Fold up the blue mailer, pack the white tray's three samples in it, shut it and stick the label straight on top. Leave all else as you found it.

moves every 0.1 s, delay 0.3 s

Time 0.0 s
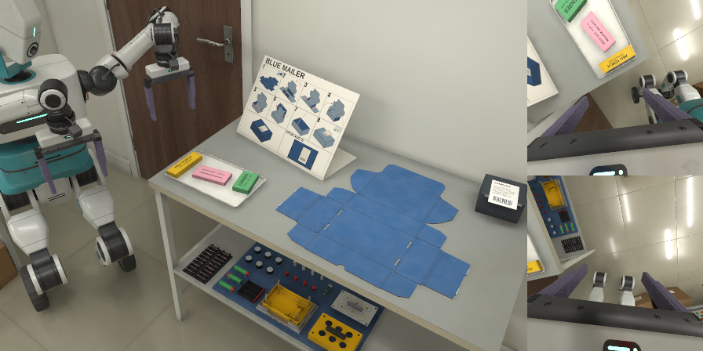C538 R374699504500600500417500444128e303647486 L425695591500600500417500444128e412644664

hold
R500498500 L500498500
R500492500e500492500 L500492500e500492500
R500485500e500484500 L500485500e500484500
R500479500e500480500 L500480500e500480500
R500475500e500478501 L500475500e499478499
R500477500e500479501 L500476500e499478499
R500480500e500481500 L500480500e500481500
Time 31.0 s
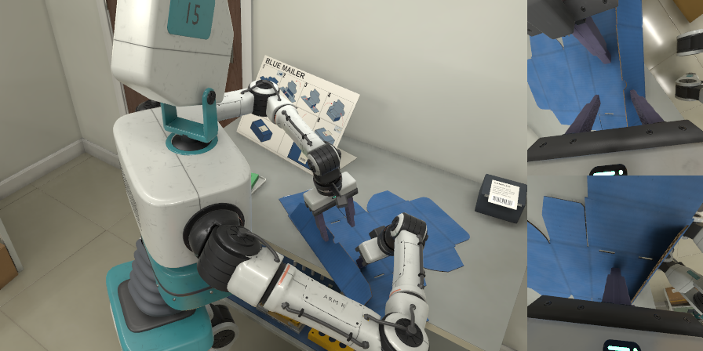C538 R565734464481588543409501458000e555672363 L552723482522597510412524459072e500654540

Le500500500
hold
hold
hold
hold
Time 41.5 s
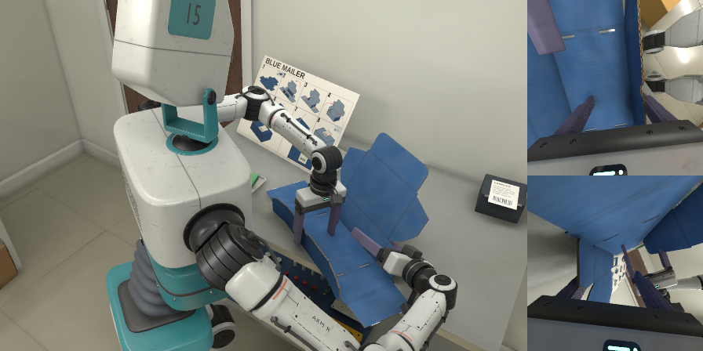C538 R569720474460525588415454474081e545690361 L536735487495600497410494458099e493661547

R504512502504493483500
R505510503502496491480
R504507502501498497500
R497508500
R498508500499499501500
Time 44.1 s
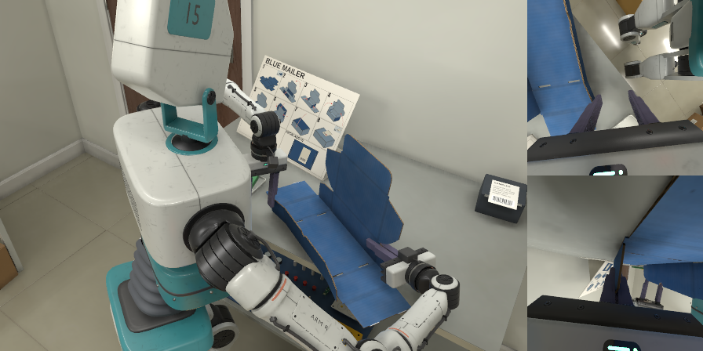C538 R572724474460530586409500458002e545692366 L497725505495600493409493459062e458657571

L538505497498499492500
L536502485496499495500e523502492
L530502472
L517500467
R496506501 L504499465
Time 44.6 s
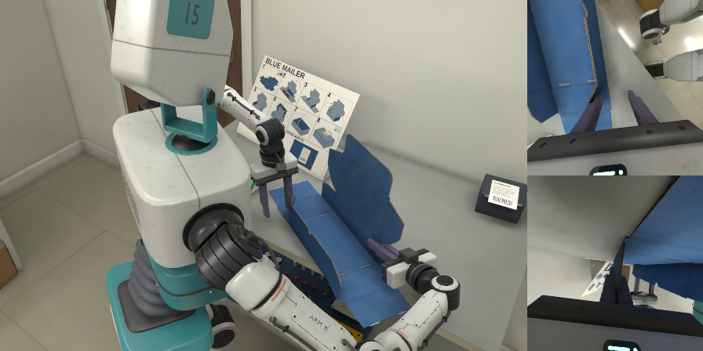C538 R573724474462530587409501459002e544692365 L513731510511599494409508459061e457660571

L495500468
L490501476
L489501485
L493501493
hold
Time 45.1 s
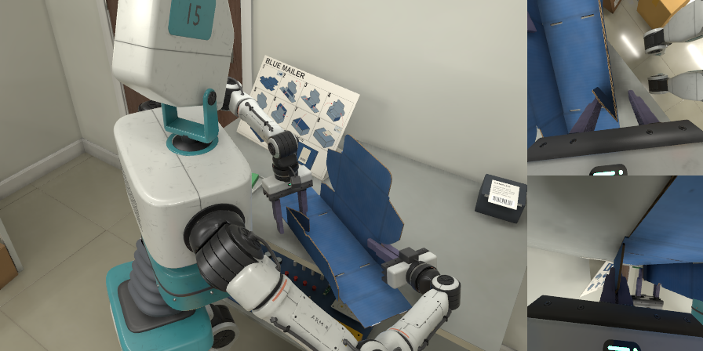C538 R573725474460531587409501458002e545692366 L521731493513599491409508458062e473663563

hold
hold
hold
hold
hold
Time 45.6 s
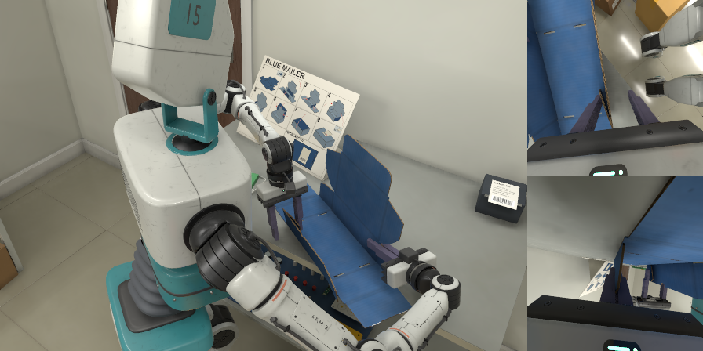C538 R572724474460530586409501458002e545692366 L517732489513599491409508458062e475664562

L509490511498500504500
L518480523497500507500
L520481527497500506500
L516487527
L504493533499498500500
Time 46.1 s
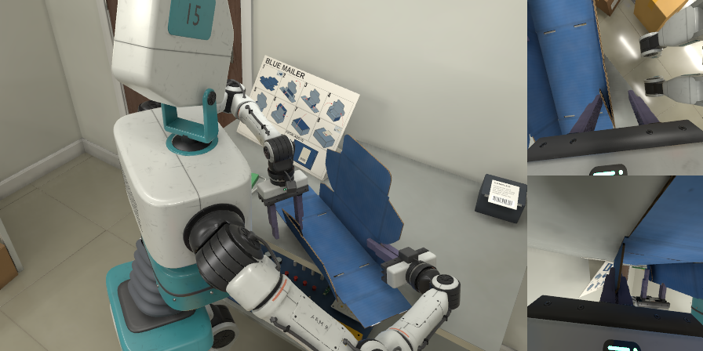C538 R572724474460530586409501458002e545692366 L519730490511599490409506458062e474663563

R498506500499499500500 L492497540499496500460
L489499546495488500460
L493499547490478501460
L500501539487472503500e458497511
L507502527485470504500
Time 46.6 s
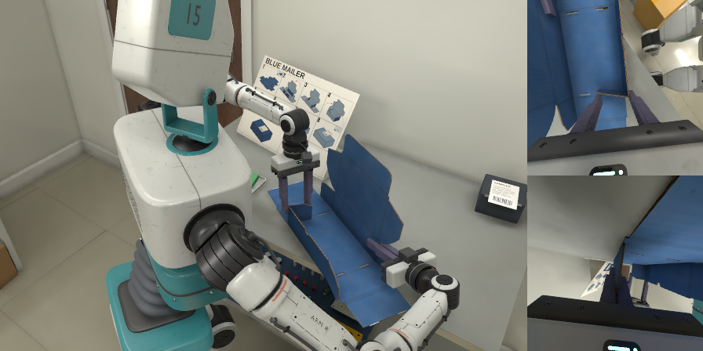C538 R572725474461531587409500459002e545692365 L523723508506599486410499456062e464658569

L512504519485470505500
L515504516484470505500
L516503515484470505500
L516503515484470506460
L516504514484470506472
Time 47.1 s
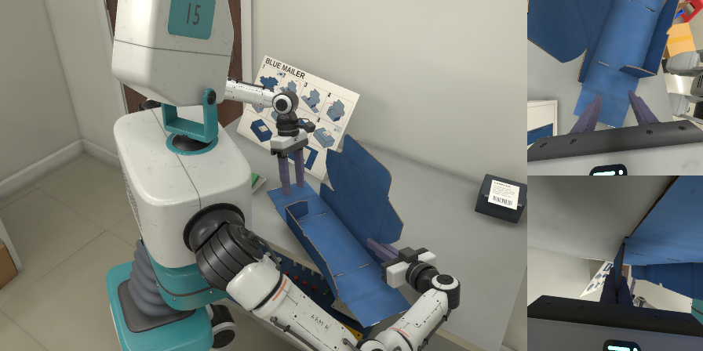C538 R572725474460530586409501458002e545692366 L524723526512594468439481423062e445658574

L516504515484470505500
L517503516484470505500e492503500
L519503516485472505500e495502500
L527506514489480503500e509507498
L533510509494489501500e523510496
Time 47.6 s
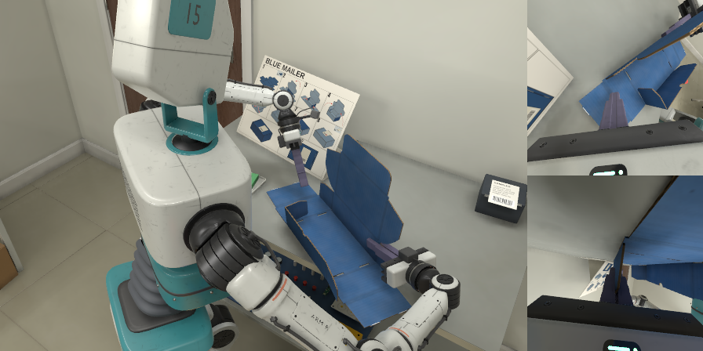C538 R572725474460530586409501458002e545692366 L533725535528582449498448415000e440662574

L530511494498495501500
L521509480
L505506474501500499500
L489504473
L479503476501499497500
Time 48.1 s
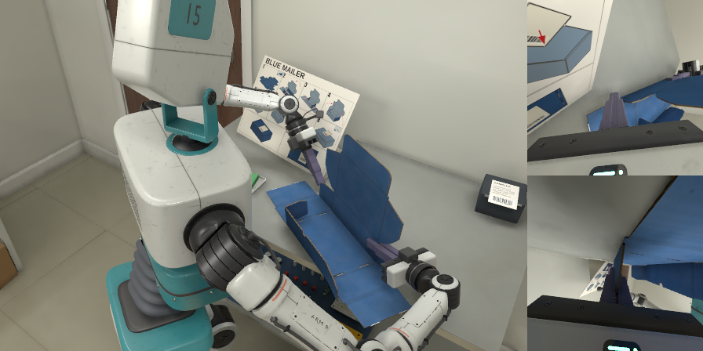C538 R572725474460531586409500458002e545692366 L548729539540574446528434430000e447665572

L477502475502498496500
L482501470503498495500
L491501466503498494500
L503500465502498494500
L514500467502498494500e516504498
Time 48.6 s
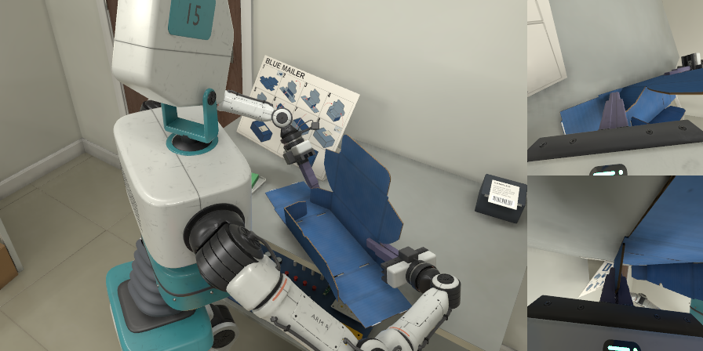C538 R572725474459531586410501457002e545692366 L543731525544574449526435429000e441665573

L523500474501499495500e525505496
L527499481500500497500
L523499490
L516500496
L509500500
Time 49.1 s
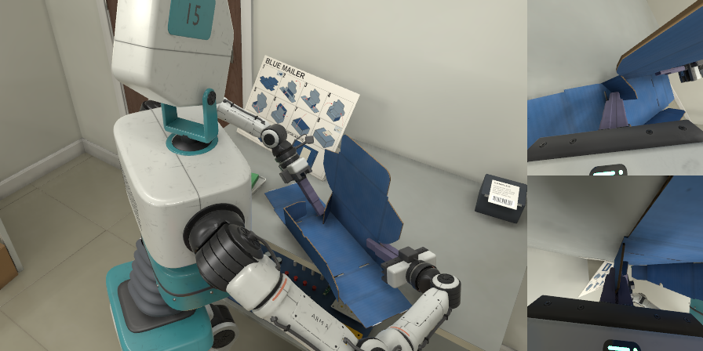C538 R572725474459531586410501457002e545692366 L546731508554571454522436427000e444667572

hold
L501500501501499499500
L501500501
L501500501500500500500
hold
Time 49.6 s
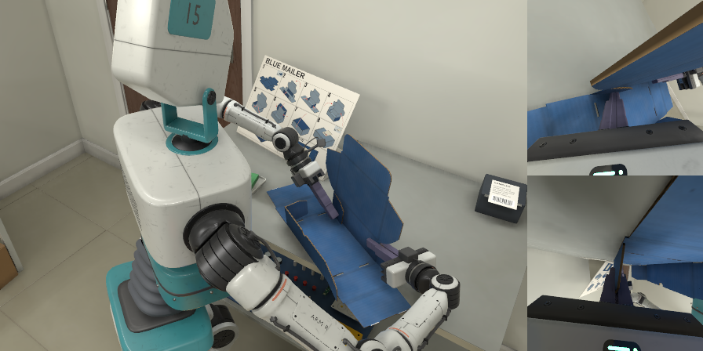C538 R572725474460531586409500458002e545692366 L553731505555570454521435427000e451668571

hold
R498506500499499500505 L481501509499501501500
L464501519499502503500
L463501530497502505500
L470500539495504507500
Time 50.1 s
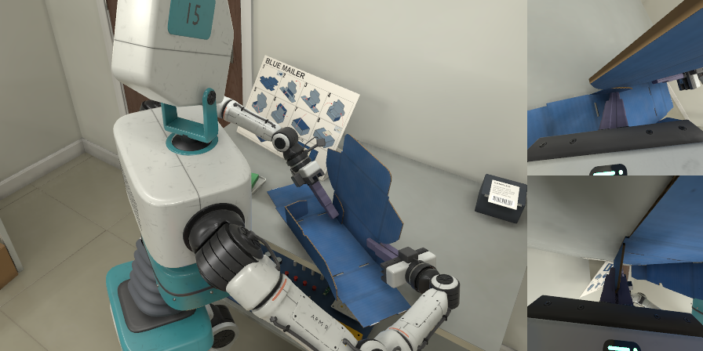C538 R572725474460531586409500458002e545692366 L553731505555570455521436426000e451668571

R499505500 L467496546490506510500e472497501
R499504499500499501500 L462492549485507511500
R499500499502500501500 L461491551485507509500
R499496498504500502500 L464492552488506507500
R500492498505500502500 L469497550493504505500
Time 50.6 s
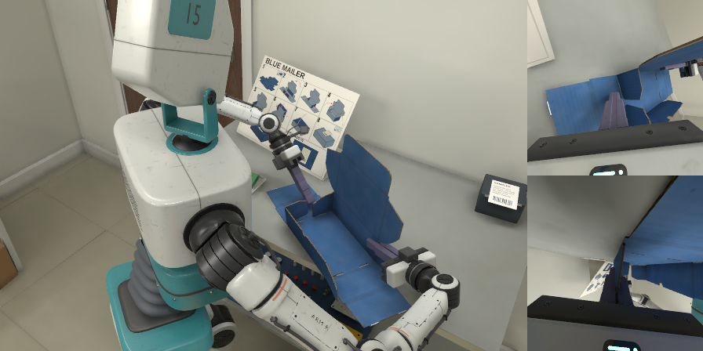C538 R572725474460531586409500458003e545692366 L535730524544571446524432431000e433664574

R501490498505500502500 L476503544
R501489498505500502500 L487509524
R502490498505500502500 L498512502
R502493499 L510510480
R500499500 L516506467e506502500
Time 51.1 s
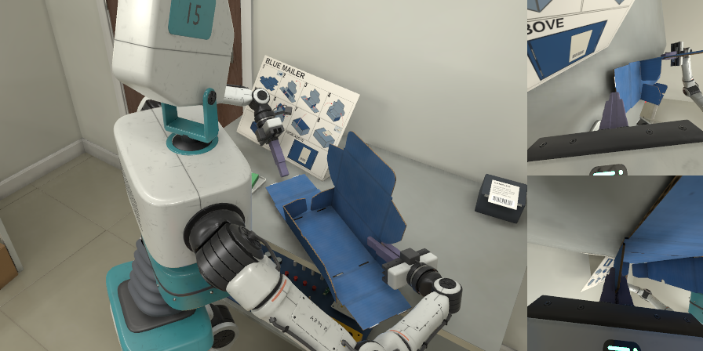C538 R572721474459524588409500457003e544693365 L517727551532564430527423442000e427663573

R499507501498500498500 L511500474500500500500e504498501
R499514503495500497500 L505493489
R498517503493500497500 L503488494501500501500
R498516503493500497500e504495500 L505482491503500501500
R498510502496500498500 L507473486506500503500
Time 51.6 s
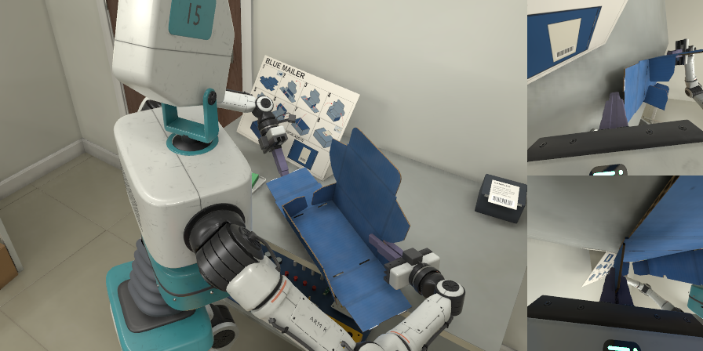C538 R572720473458521588409500458003e544694365 L521731542531564430527423442000e430664573

R499506501 L509467481509500504500
R500506500499500499500 L512467475514500506500
L513470471517500509500
L515476468519500510500
L516481467520500510518
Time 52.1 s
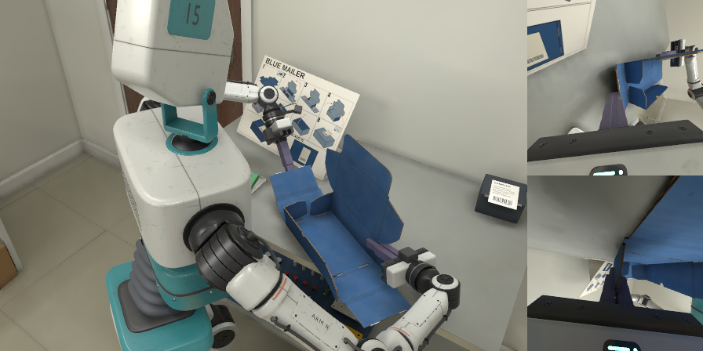C538 R572725474460530586409500458003e545692366 L524719536529572437530430435000e430660574

L516486468520501509500
L515491470519501509500e563483484
L512497475516500508500e555482481
L509500482514499506528e543486481
L506505488512500505500e534493482
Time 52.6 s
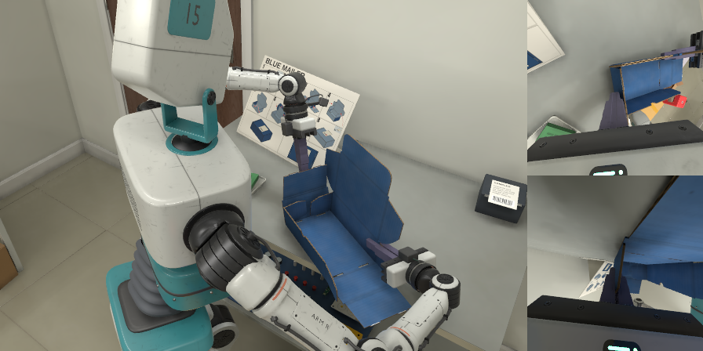C538 R572725474459531586410500457003e545692366 L531706519514594468539465415000e454653573

L506507489509501504516
L505512491507500504500
L504514493505500502500
L502517496503500501500
L501519499501500501500
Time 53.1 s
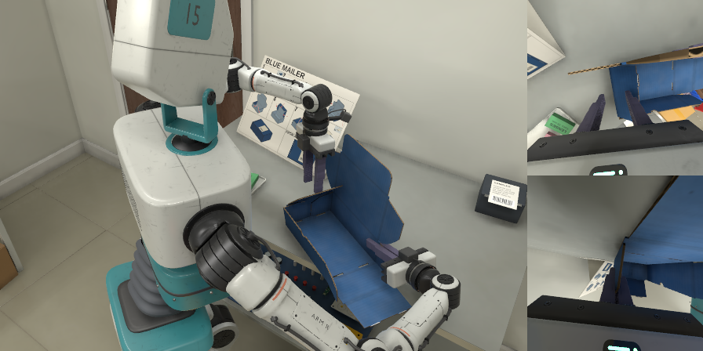C538 R572725474459530586410500457003e545692366 L535707510502600494541494409054e478647563

L501519499
L501518498
L501518497
L501519497
L501520498
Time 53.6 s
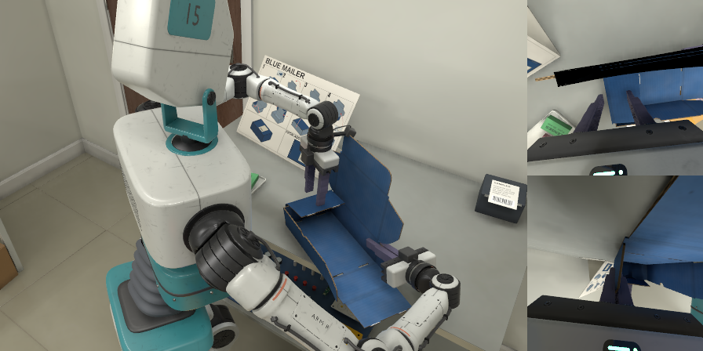C538 R572725474459531586410500457003e545692366 L537715507500600500542500409054e482650559

L501521498
L500521500
L500521500
L500521500
L500518501500500500495e500505499
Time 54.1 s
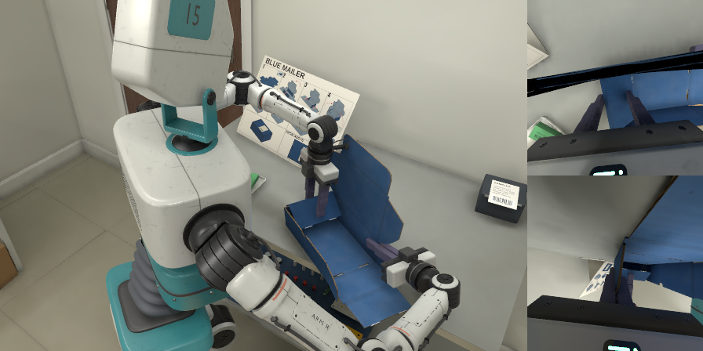C538 R572725474459531586410500457003e545692366 L537725506500600500542500409054e483655558

L499509505501500500500
L497500509502500501500
L496494510503500502500
L496491510504500502495
L496490509505500502500
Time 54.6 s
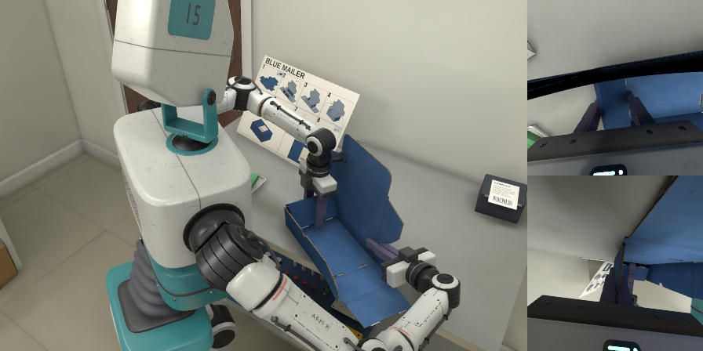C538 R572725474459531586409500457003e545692366 L537734506500600500542500409055e483659558

L497491507505500502495
L499494505504500502500
L499498503502500501495
hold
L500500501500500501495
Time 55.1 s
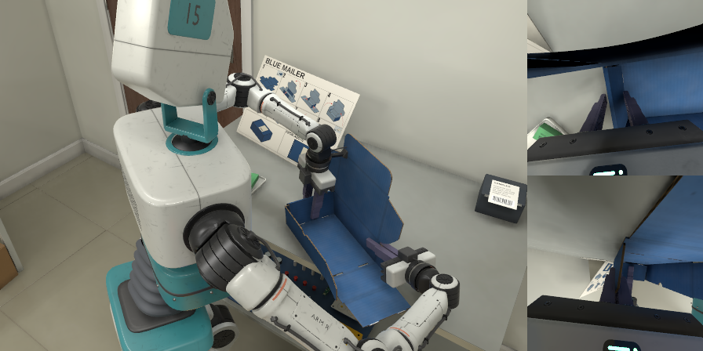C538 R572725475460531586409500458003e545692365 L535730510497600507541507409040e484656558

L500500501
L500501502501500500495
L499505502
L499509502500500500495
L499508502500500501500
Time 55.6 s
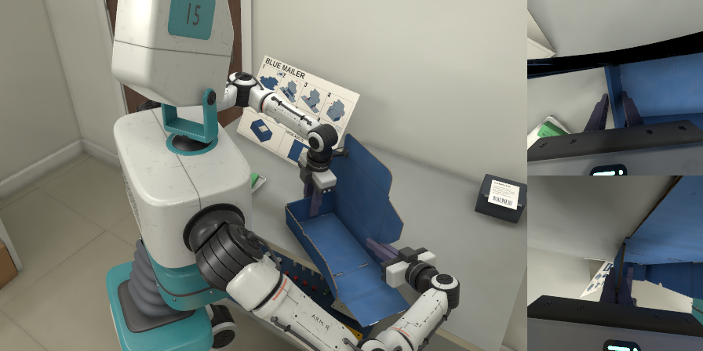C538 R572725475460530586409500458003e545692365 L535729511495600509541510409031e484655557

L499506503501500501495
hold
L499502502500500501495
hold
L499502502501500501496
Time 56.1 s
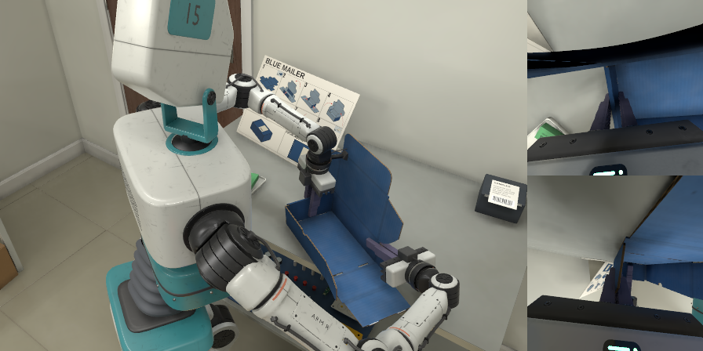C538 R572725475460531586409500458003e545692365 L535732511496600509541510409018e484656557

R500505499500499500527
L499503502502500501496
L499504502502500501505
L499505503502500501505
R501502496
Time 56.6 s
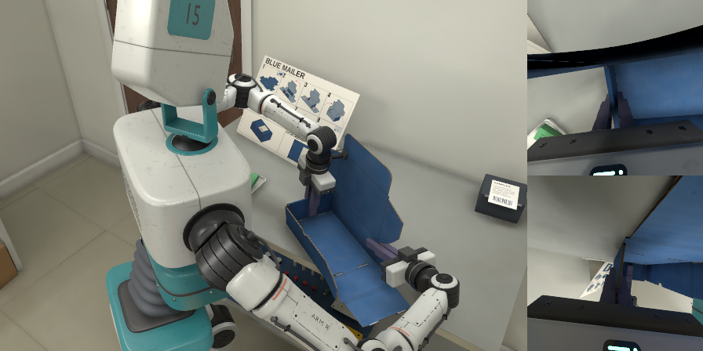C538 R572725475460531586409500458003e545692365 L535732511496600508541509409013e484657558

R510505474499500499500 L499504503503500502505
R518510451498501499500
R510509450498501499500
R495507463497500499500
R480504481497500499500
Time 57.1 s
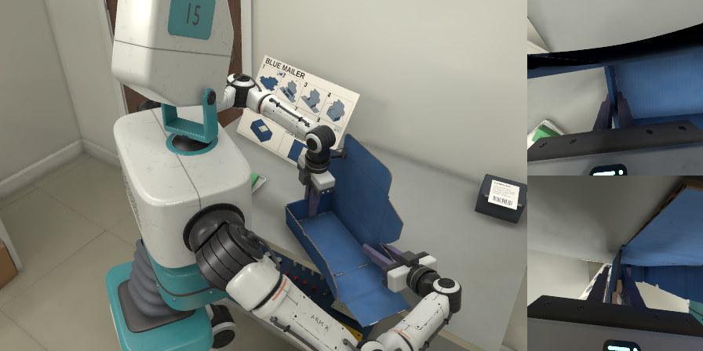C538 R574727470460532586409500458030e545692364 L535732511497600506541507409012e483657558

R469502495498500499500 L499504503504499502505
R467501509
R471500520499499500500e497499495
R480500529 L498504503504500502500
R490500533
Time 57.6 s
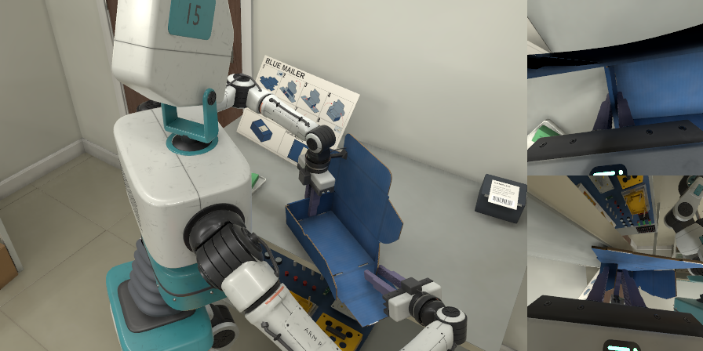C538 R571730453462537585409500459030e538688349 L535732511497600506541506409012e483657558

R500500533
R507500529
R510501521
R509501512
R505500505
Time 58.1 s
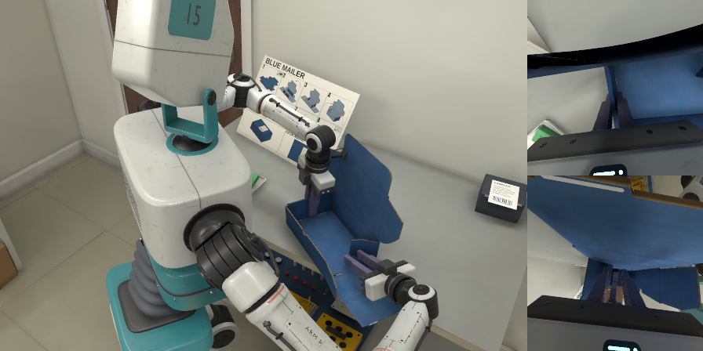C538 R560730468461538584409500458030e540691353 L535732511497600506541507409012e483657558

R502500502
hold
hold
hold
hold
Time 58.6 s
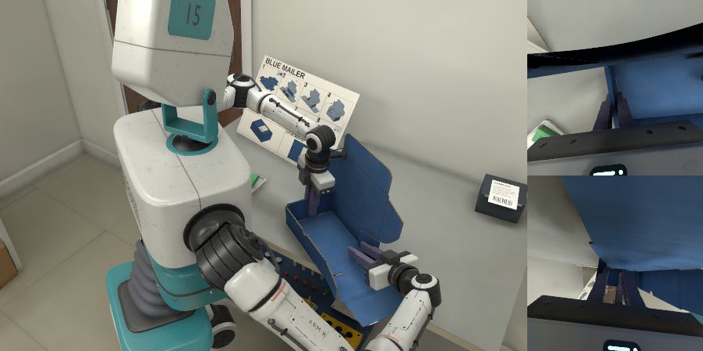C538 R563730474461538584409500458029e542692360 L535732511497600506541506409012e482657558

L499504502
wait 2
R493498482
R487496463500501500495
R493497452
R501499449
R500499443501502501500 L499505502
R492498440501503500495e477469456
R476500446500503500500
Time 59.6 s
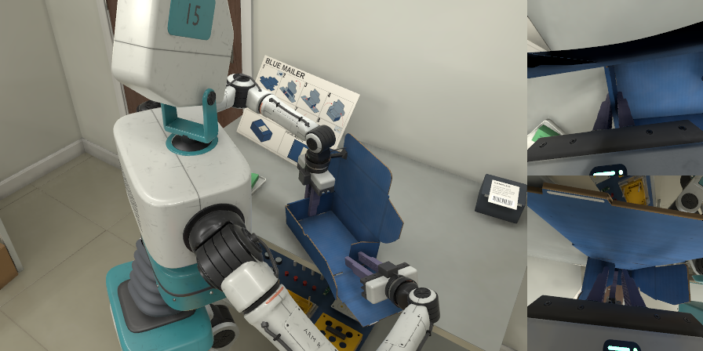C538 R560729461463538585409500460030e537689348 L535732511497600506541507409012e483657558

R463503458500503501495
R459505476500503501500
R464505495500502500495
R480504515
R498502527500498501497
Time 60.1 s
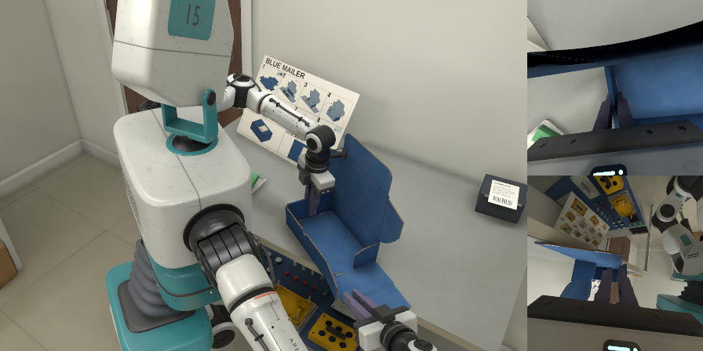C538 R551729431468538587406500465014e524671325 L535732511497600506541507409012e482657558

R516499526500496501500
R527498519500495500497
R527498521500494500500
R521498527500493500500
R511498532500493500500
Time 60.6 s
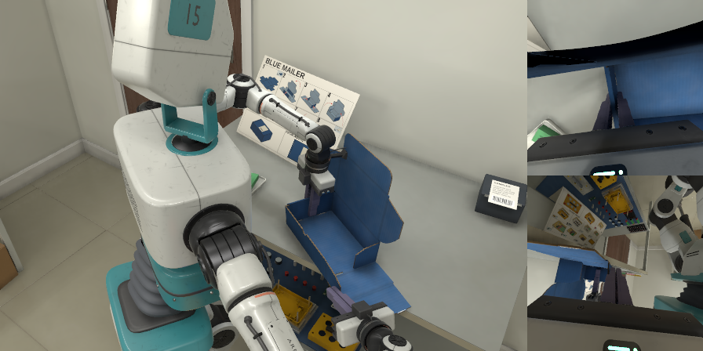C538 R544730438467537587407500465001e524674326 L535732511497600506541507409012e483657558

R501499535499493500500
R489500533500492500500
R480501528500492500500e511508522
R473502520500494500500
R473502512
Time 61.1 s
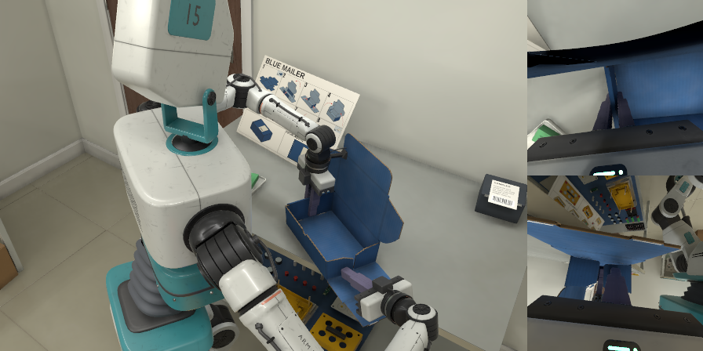C538 R552729454455538581412500452000e535687343 L535732511497600506541507409012e483657558

R482502505500499500500
hold
hold
R500500500
hold
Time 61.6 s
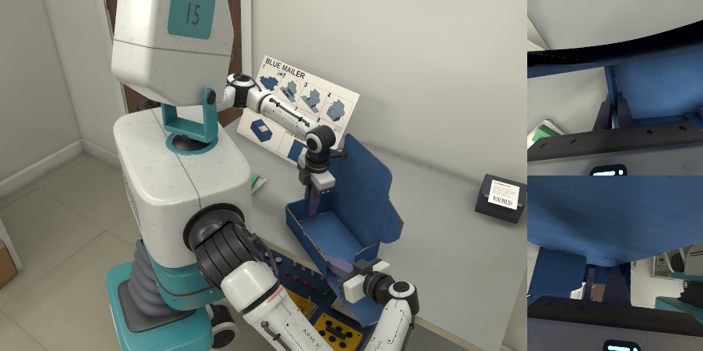C538 R540730463448538576417500444000e536690349 L535732511497600506541507409012e483657558

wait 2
R516489494500502500500
R531478487500504500500
R528471480501506501500
R515467479504507502500
R499471486513508506500
R489480496519509510500
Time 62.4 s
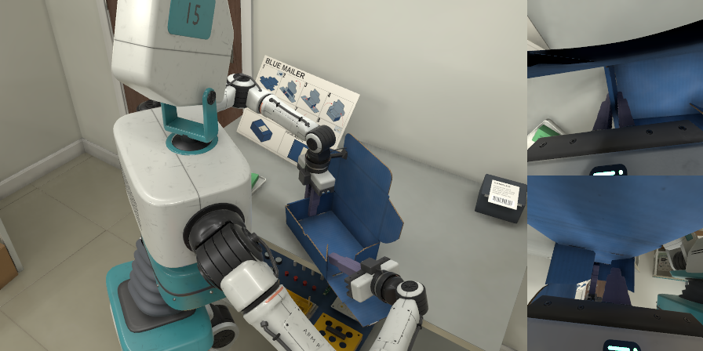C538 R547725460450538578416500446000e537688347 L535732511497600506541507409012e483657558

R488495508514506508500
R491509516506502503500
R496515514
R502515507
R507516504
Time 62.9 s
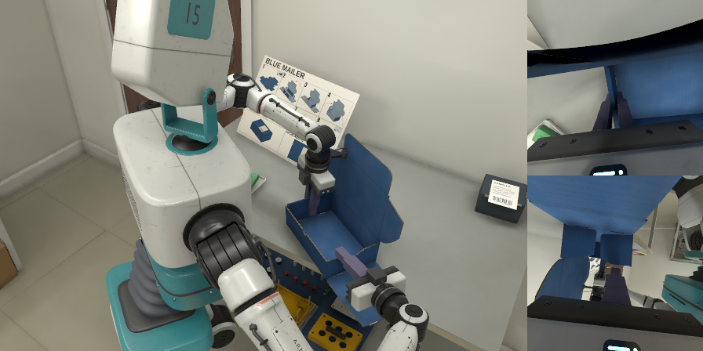C538 R547713455459516590409500459000e529686337 L535732511497600506541507409012e483657558

R508518504
R505517502
L499504502
hold
hold
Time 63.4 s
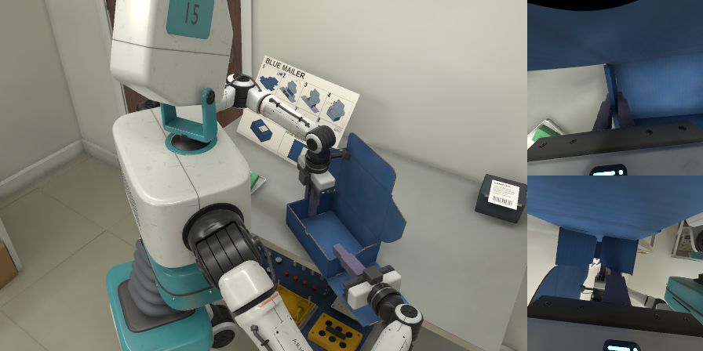C538 R547716460458512590409501458000e529692342 L535732511497600506541507409012e483657558

R516500505
R532488511
R546486519e526498528
R547496521
R531507514
R510515505
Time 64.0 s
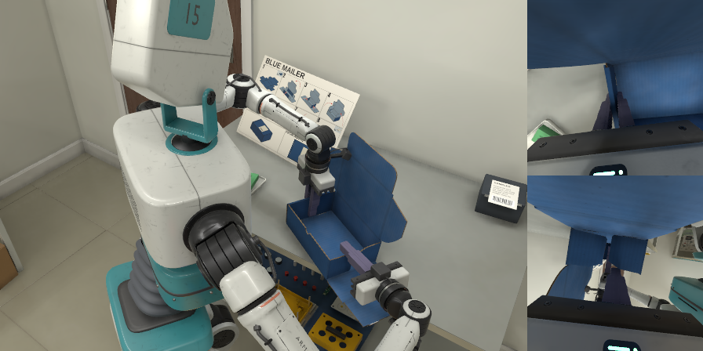C538 R554714463459513590409500458000e533692346 L535732511497600506541507409012e482657558

R499516500
R496513498
R494516498
R493517497
R494517497
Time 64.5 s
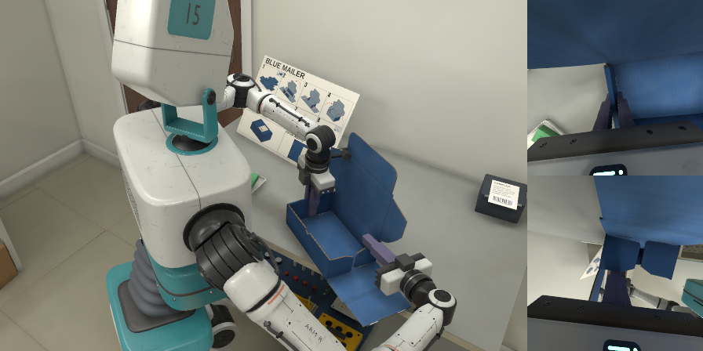C538 R567716469459513590409501458000e540694358 L535732511497600506541507409012e483657558

hold
hold
hold
hold
R489498507494504500500
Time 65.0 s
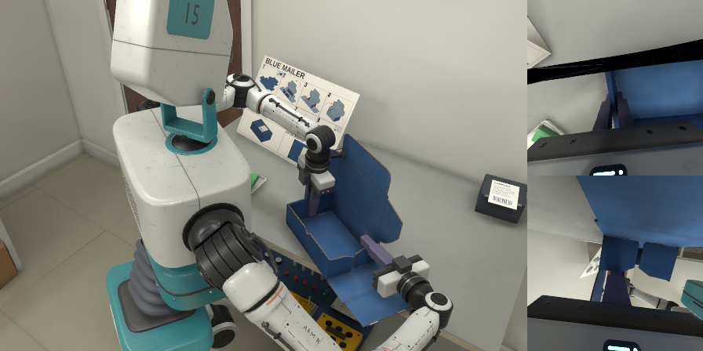C538 R565716469460512591409502459000e539695357 L535732511497600506541507409012e483657558

R480484516491509500500
R471480524491513499500
R466491529490517499500e497485480
R469495526492516499500e503485489
R479494517496510499500e508485496
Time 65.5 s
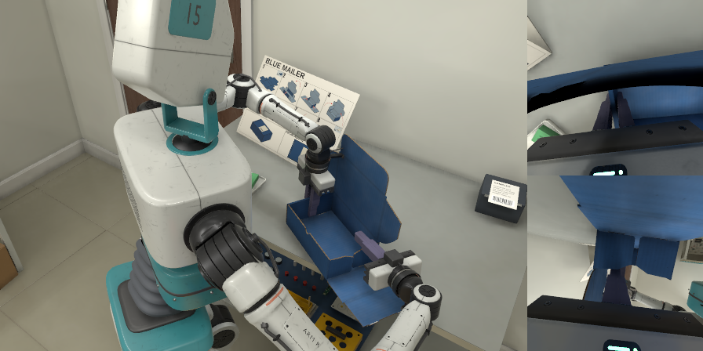C538 R561713472465518592406499465000e537692352 L535732511497600506541507409012e482657558

R488496510498506500500
R491499507498505500500
R490499507498504500500
R489499508498504500500
R486498511498503500500e497514509
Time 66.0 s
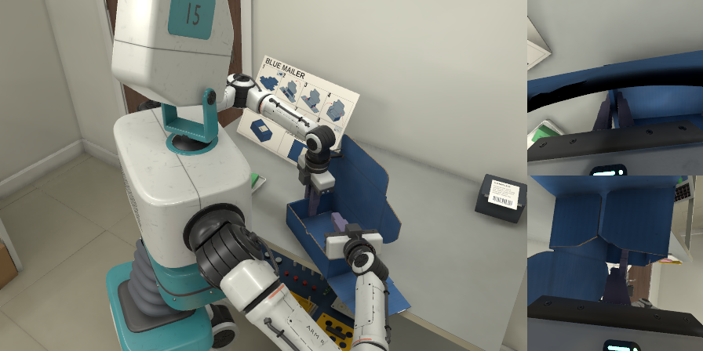C538 R548710483488530595401498488000e540684346 L535732511497600506541507409012e482657558

R485496512498503499500e478542513
R491499508497505499500e462557516
R496501505497506500500e461550518
R492501509497506500500e462545527
R484501519496508499500e451551547
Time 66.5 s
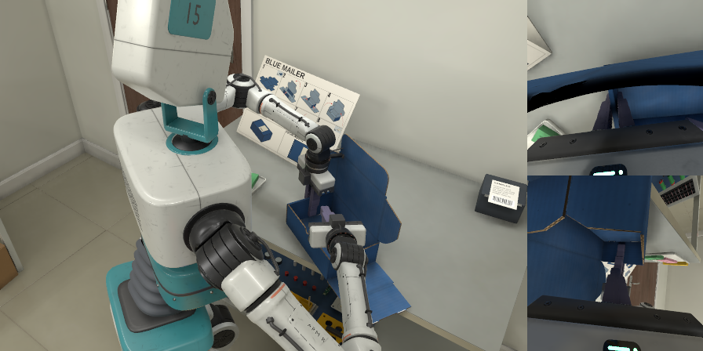C538 R540709489494534594400499494000e538691351 L535732511497600506541507409012e482657558

R479501527496509499500e440550563
R478501530496509499500e440537564
R481508530497506499500e448521552
R486515527e457511536
R493518515e469505517
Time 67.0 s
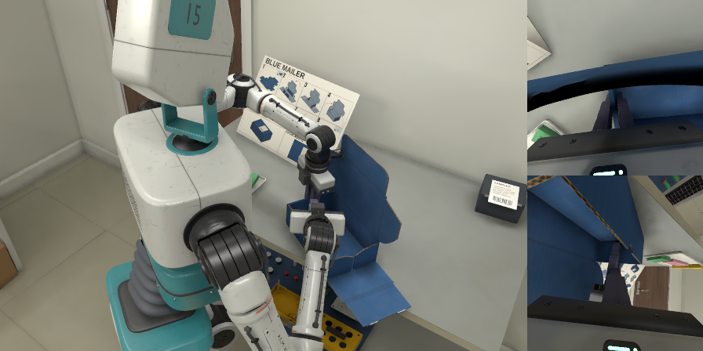C538 R533709497507540591400499508000e512718372 L535732511497600506541507409012e482657558

R498516503e484502501
R501513498e494500494 L499506502
R501516498e498500493 L499508502
R500519498 L499511502
R500521498 L499513502
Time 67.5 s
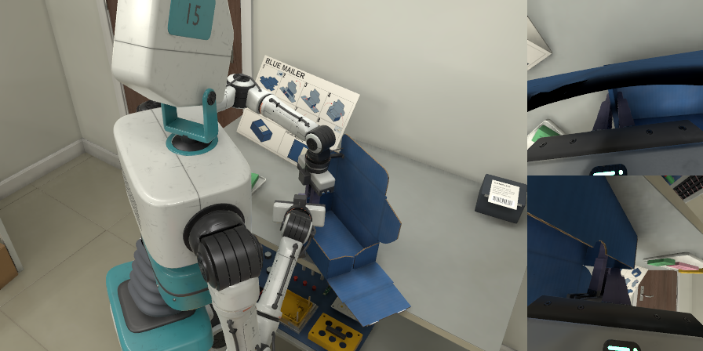C538 R527714507512541590401501513000e492725388 L535732511497600506541507409012e482657558

R501522499 L499514502
R501524498
L498508502
R501524498 L498503502
L499502502
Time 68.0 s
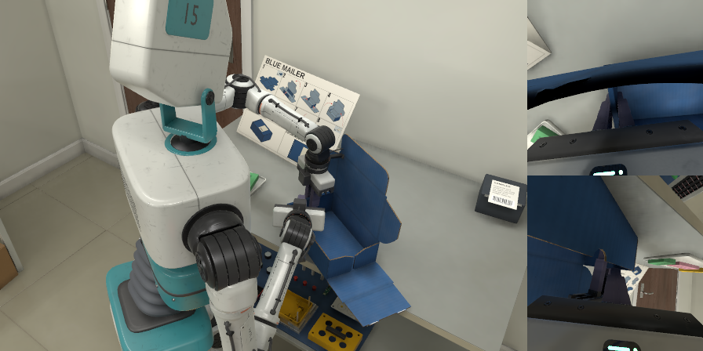C538 R528715507513537592401501514000e490725385 L535732511497600506541506409012e482657558

hold
hold
R502504494492499501500e502500508
R505487487492497498500
R513483474495490489500
R518486465499482481500
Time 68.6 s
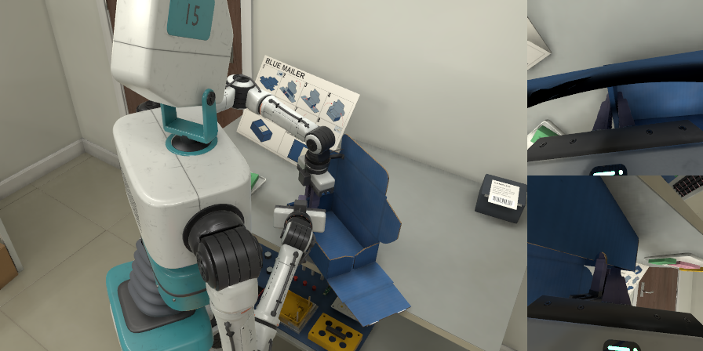C538 R528715507513536592401501514000e490725384 L535733511497600506541507409012e482658558

R521494460499477476500 L499502502
R523497458499476475500
R525499457500476475500
R525500456500476475500
R527501455500476474500e520470466
